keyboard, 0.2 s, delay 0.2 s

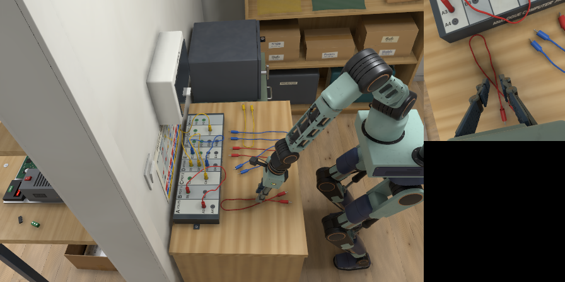R 70 1193 746, -30 95 3, 11 0 99, 28. Base. Camera 2005, -7 75 65, 100 10 0

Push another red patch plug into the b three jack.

> d2 r13 w1 i1 q1 l2
